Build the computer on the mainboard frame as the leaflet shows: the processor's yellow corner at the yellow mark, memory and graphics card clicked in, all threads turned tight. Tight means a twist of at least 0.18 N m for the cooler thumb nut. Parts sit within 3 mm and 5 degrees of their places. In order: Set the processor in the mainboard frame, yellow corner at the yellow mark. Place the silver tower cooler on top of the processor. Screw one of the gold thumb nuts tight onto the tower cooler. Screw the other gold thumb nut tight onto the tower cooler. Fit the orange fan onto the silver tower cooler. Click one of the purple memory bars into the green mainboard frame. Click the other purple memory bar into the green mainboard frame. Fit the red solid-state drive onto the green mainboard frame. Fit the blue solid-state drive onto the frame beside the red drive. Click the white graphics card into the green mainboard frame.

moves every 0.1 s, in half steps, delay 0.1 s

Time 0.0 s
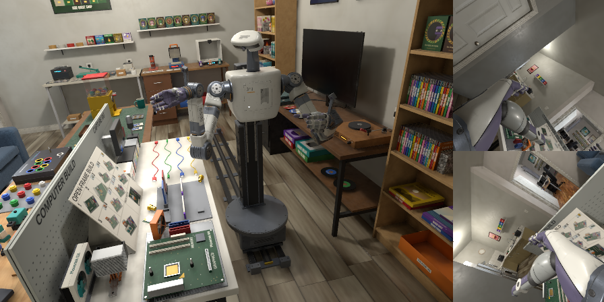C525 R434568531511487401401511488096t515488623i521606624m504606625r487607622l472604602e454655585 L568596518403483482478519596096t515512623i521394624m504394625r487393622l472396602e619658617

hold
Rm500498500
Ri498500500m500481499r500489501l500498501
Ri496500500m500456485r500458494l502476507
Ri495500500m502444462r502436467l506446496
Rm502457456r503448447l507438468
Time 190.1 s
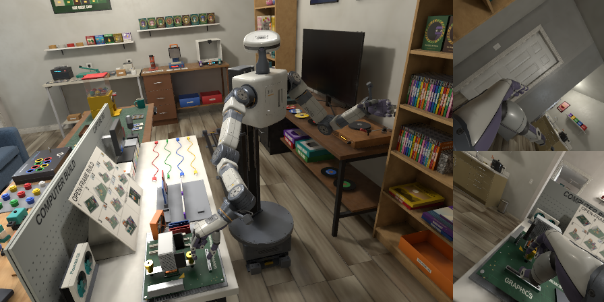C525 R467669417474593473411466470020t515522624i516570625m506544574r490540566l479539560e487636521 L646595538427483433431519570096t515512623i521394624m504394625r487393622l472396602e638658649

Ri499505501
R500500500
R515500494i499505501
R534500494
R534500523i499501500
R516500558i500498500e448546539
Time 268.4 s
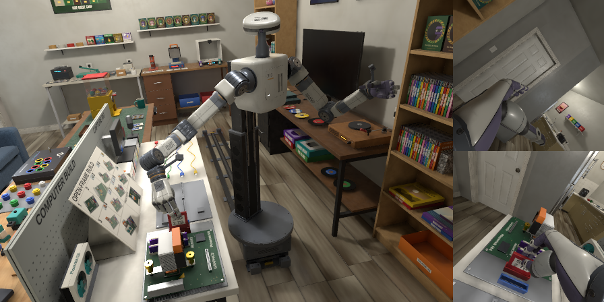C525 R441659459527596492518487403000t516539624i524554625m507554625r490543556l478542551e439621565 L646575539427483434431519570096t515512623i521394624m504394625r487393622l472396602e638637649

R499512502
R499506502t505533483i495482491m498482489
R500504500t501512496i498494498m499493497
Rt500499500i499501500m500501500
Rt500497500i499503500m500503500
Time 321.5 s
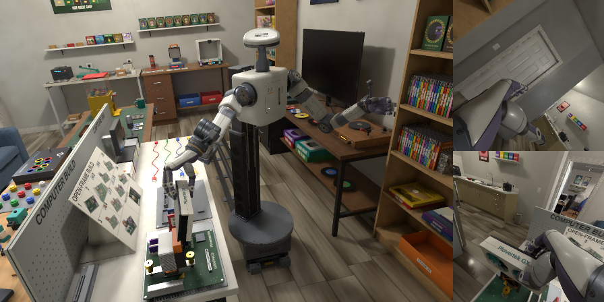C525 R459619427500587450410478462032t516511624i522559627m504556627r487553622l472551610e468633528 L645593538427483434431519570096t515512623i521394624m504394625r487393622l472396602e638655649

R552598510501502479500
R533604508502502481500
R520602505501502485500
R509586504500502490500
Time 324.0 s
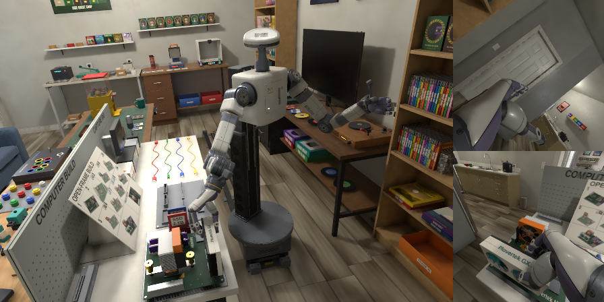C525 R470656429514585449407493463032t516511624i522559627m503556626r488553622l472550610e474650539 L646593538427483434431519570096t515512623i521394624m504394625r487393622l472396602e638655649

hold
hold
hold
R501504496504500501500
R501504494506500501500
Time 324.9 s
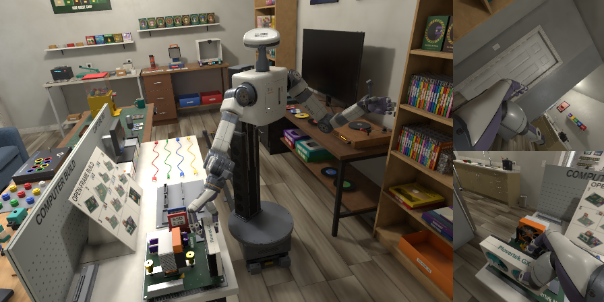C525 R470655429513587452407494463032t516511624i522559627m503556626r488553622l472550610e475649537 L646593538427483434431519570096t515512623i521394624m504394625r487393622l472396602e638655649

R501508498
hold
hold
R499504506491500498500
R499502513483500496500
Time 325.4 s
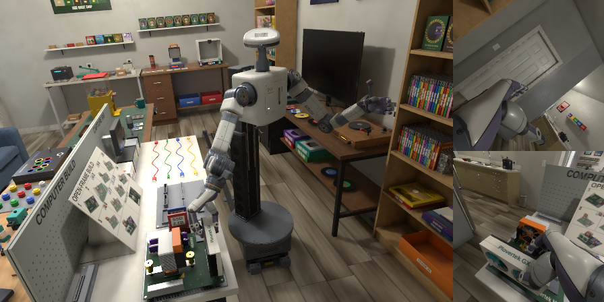C525 R470655429513587453407494463032t516511624i522558627m503556626r488553622l472550610e475648537 L646593538427483434431519570096t515512623i521394624m504394625r487393622l472396602e638655649

R497498513483500496500
R498490511
hold
R501496504
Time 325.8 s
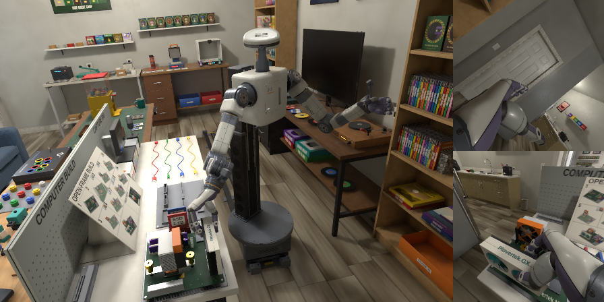C525 R470655431515582445407492464032t516511624i522559627m503556626r488553622l472550610e474652542 L645593538427483434431519570096t515512623i521394624m504394625r487393622l472396602e638655649

R500502498504500501500
R501502496508500500500
R502502493509500502500
R502502493509500502500
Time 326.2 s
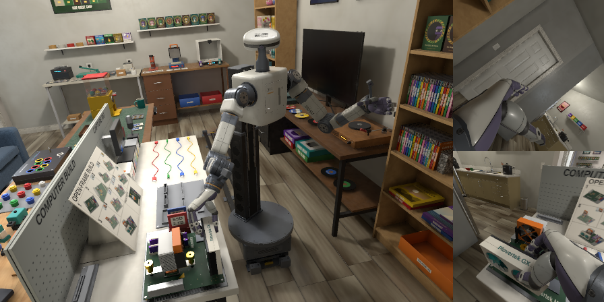C525 R470656430515584448407493463032t516511624i522559627m503556626r488553622l472550610e474651540 L645593538427483434431519570096t515512623i521394624m504394625r487393622l472396602e638655649

hold
Rt502554481i497468483m502480488r501491496l500498499
R499498502
hold
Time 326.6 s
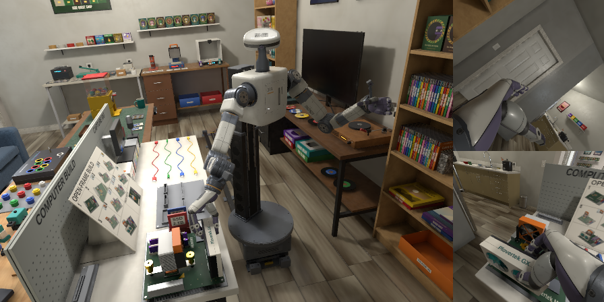C525 R470657429514586451407493463032t516511624i521559627m504556626r487553622l472550609e475650539 L645593538427483434431519570096t515512623i521394624m504394625r487393622l472396602e638655649

hold
R500504502
R500512500
R502520500
R502526500
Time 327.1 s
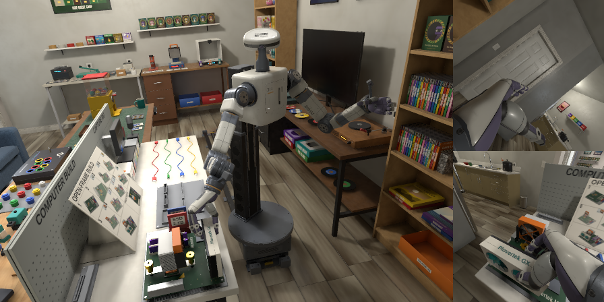C525 R470657429514585450407493463032t516511624i521559627m504556626r487553622l472550609e475650539 L646593538427483434431519570096t515512623i521394624m504394625r487393622l472396602e638655649

R502528500
hold
hold
R501534498
R503542495506502501500
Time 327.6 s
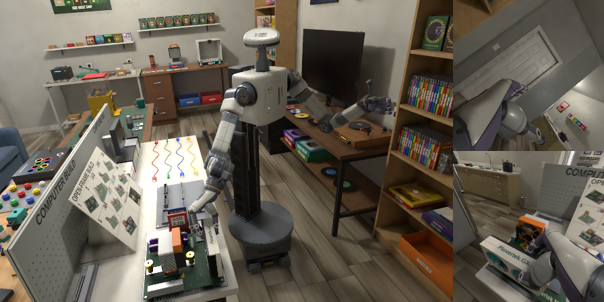C525 R470657429514585449407493463032t517511624i521559627m504556626r487553622l472550609e475651539 L646593539427483434431519570096t515512623i521394624m504394625r487393622l472396602e638655649

R503548495508502500500t504554480i498471485m501483491r501493497l501499500
R502554493
R503554495508500500500
hold
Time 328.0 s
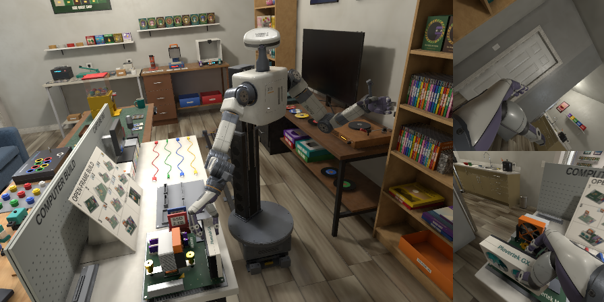C525 R470658429514585450407493463032t518511624i521558626m505556626r487553622l473550609e475650539 L646593539427482434431519570096t515512623i521394624m504394625r487393622l472396602e638655649

hold
R503562495508502500500
R502572493508504500500e503510505
R504582493510504500500
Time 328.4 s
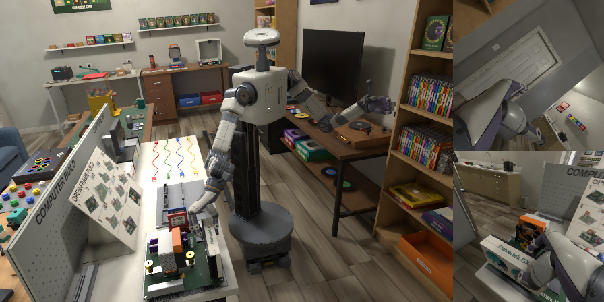C525 R470658429514586450408493463031t518511624i521558626m505556626r487552622l473550609e475650539 L646592540427482434431519570096t515512623i521394624m504394625r487393622l472396602e638655649

R504588493512504499500
R504590493
hold
hold
R496516484502500500500
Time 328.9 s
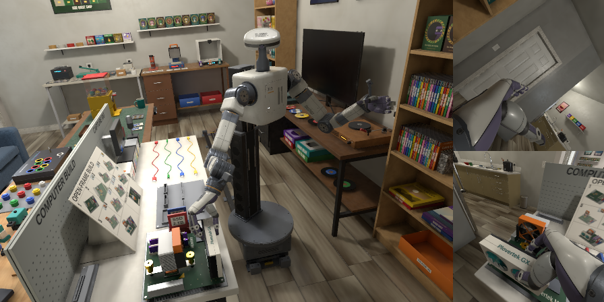C525 R470658429514586450408493463031t519511624i521558626m505556626r487552622l473550609e475650538 L646592541427482434431520570096t515512623i521394624m504394625r487393622l472396602e638655649

hold
hold
hold
hold
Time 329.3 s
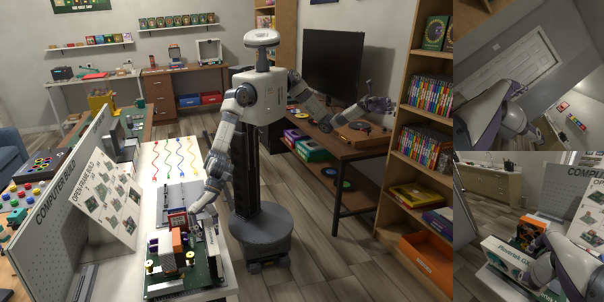C525 R470658429514586450408493462032t518510624i520558626m505555626r487552622l473549609e474650538 L646592539427482434431519570096t515512623i521394624m504394625r487393622l472396602e638655649

R498510492
R499500494
R499490496
R500484498500504500500
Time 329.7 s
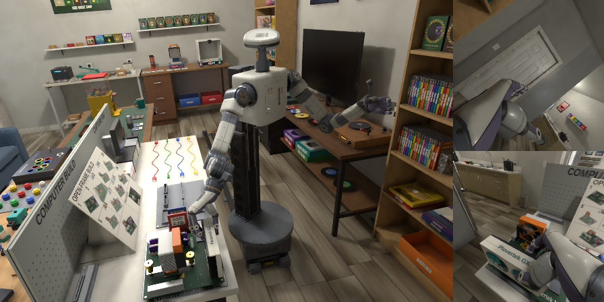C525 R470657429514586451408493462032t517510624i520558626m505556626r487552622l473549609e474650538 L646593538427483434431519570096t515512623i521394624m504394625r487393622l472396602e638655649

R500482498r502492496
hold
hold
R500490498
R500498498t503545488i499477490m500487493r502494497
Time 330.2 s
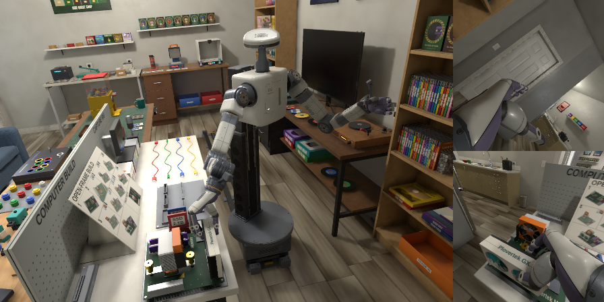C525 R470657429513587452407493463032t517510624i520558626m505556626r487553622l472550610e475650538 L645593538427483434431519570096t515512623i521394624m504394625r487393622l472396602e638655649

Rt500515499i500492498m500495498r501498499l500499500
Rt500499500i499501500m500501500r500501500l500501500
Rt499497500i499503500m500503500r499503500l500503500
Rt500496499i499505499m500505500r499505500l501504500
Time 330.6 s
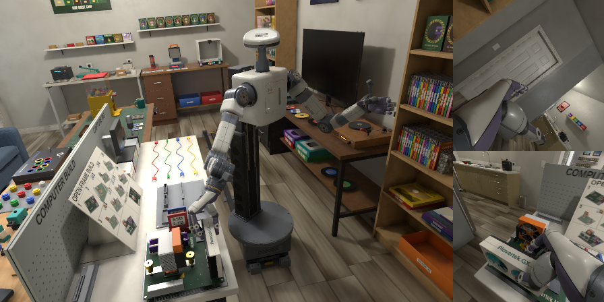C525 R470657429513586451407493464036t517508624i521560627m505557627r487554622l472551610e475650538 L645593538427483434431519570096t515512623i521394624m504394625r487393622l472396602e638655649

Rt500492499i499522498m500520499r500523500l500524500 L500502500
Rt499494500i500521499m500523499r500527499l500530500
Rt498502501i500515499m499518499r501521499l500525499
Rt499506501i501507500m499510499r501512499l501514499
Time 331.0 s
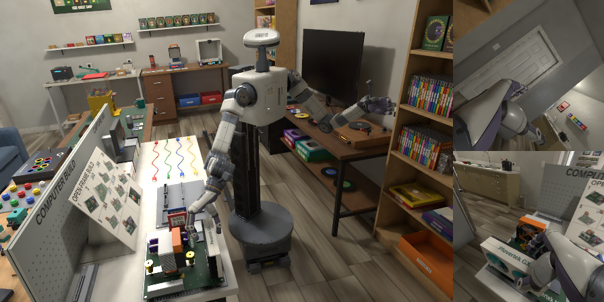C525 R470657429513586451407493464064t516502624i520581625m505579626r487579622l473579610e475650538 L645593538427483434431519570096t515512623i521394624m504394625r487393622l472396602e638655649

R504502501t500508501l500507499
R509502504t500504500i500503500m500503500
R512500505m500502500l500503500
R512500505i500501500r500501500
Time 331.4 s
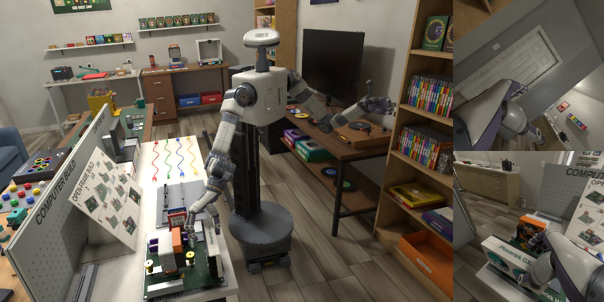C525 R471657429513586451407493464060t515509624i521584625m504583625r487584622l473586609e475650538 L645593538427483434431519570096t515512623i521394624m504394625r487393622l472396602e638655649

hold
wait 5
R500502500
hold
hold
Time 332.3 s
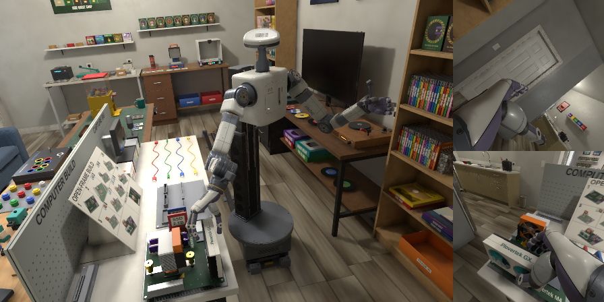C525 R472657430513586451407493464061t515509624i521584625m504584625r487585622l473587609e476651538 L645593538427483434431519570096t515512623i521394624m504394625r487393622l472396602e638655649

hold
R500482500
R500464500t500495500i500506500m500506500r500506500l500503500
R500446500t500491500i500510500m500510500r500510500l500506498e492478483
R501440504t500491500l500506498e489476482
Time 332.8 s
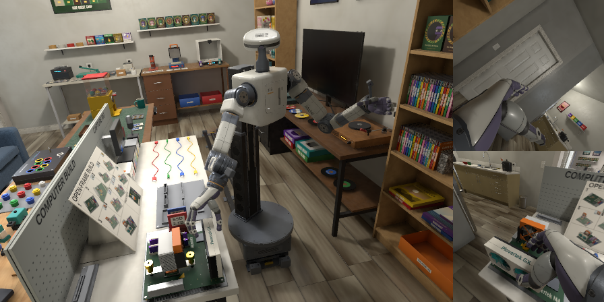C525 R472653430513586451407493464066t515507624i521587626m504587625r487588622l473589609e476650537 L645593538427483434431519570096t515512623i521394624m504394625r487393622l472396602e638655649

R504430517l500506498
R508426533l500503499
R512422551l499502499
R513424563
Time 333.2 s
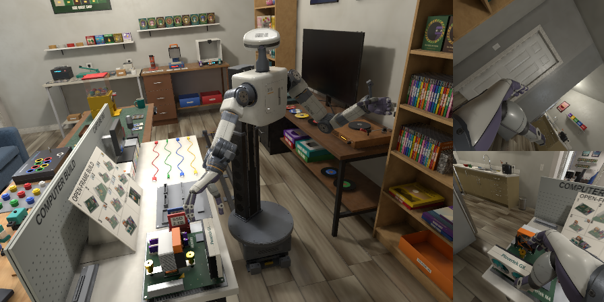C525 R474637436513586451407493464080t515499624i521594625m504594625r487595622l473595607e474646535 L645593538427483434431519570096t515512623i521394624m504394625r487393622l472396602e638655649

R512430567
R512440567e486494501
R511464555
R508486539
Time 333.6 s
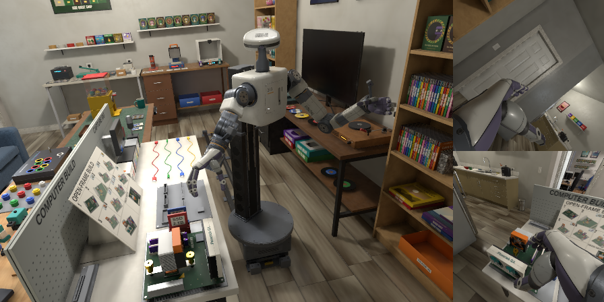C525 R476624449513586450407493464080t515499624i521594625m504594625r487595622l472596606e472645535 L645593538427483434431519570096t515512623i521394624m504394625r487393622l472396602e638655649

R505502521
hold
hold
hold
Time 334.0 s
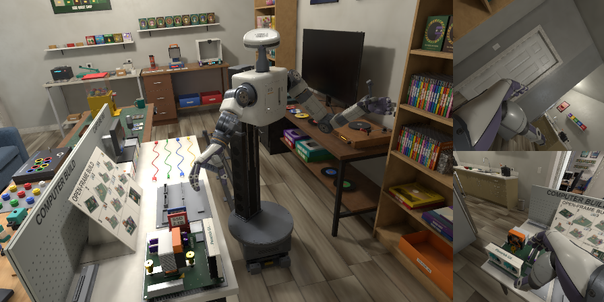C525 R477625451513586451407493464080t515499624i521594625m504594625r487595622l472596606e472646536 L645593538427483434431519570096t515512623i521394624m504394625r487393622l472396602e638655649

hold
hold
hold
hold
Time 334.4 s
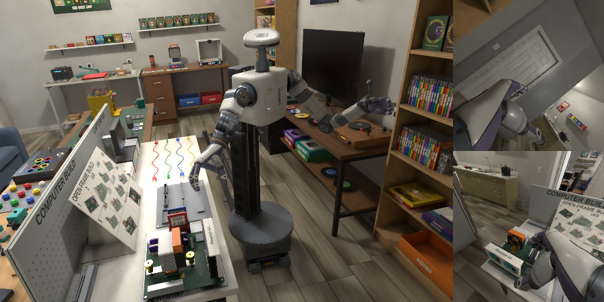C525 R477625451513586451407493464080t515499624i521594625m504594625r487595622l472596606e472646536 L645593538427483434431519570096t515512623i521394624m504394625r487393622l472396602e638655649

hold
hold
hold
hold
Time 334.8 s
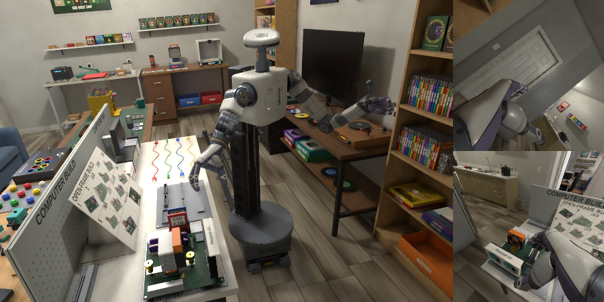C525 R477625451513586451407493464080t515499624i521594625m504594625r487595622l472596606e472646536 L645593538427483434431519570096t515512623i521394624m504394625r487393622l472396602e638655649

done
